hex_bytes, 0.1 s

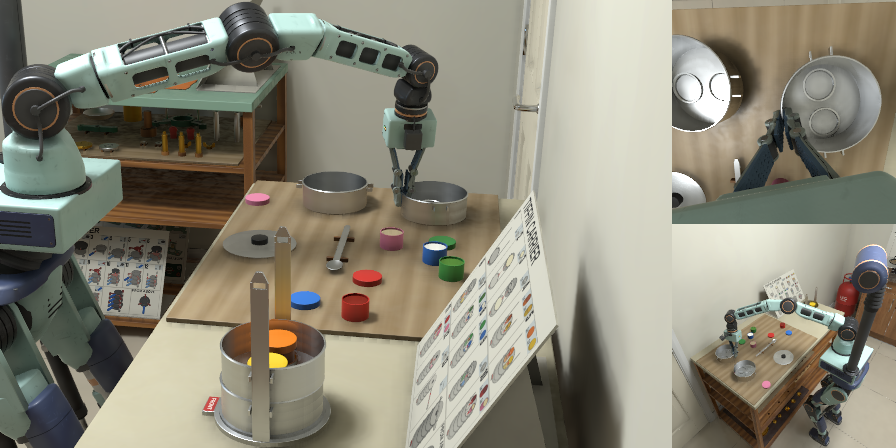R 147 647 1848, -3 98 17, 99 1 13, 4. Base. Camera 1552, 1 36 93, 100 -2 0

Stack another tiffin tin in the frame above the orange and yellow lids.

80C7FF7C2800800800FFE800800800
